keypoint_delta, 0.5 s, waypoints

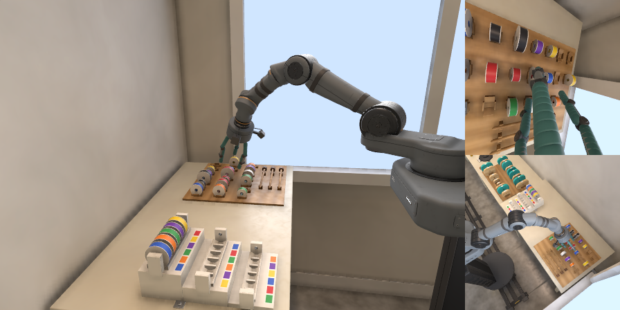R -16 457 1281, -22 88 42, -66 -45 60, 79. Base. Camera 556, -1 32 95, 100 3 0

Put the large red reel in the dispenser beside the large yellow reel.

R487550524499500502499499500 B500500500
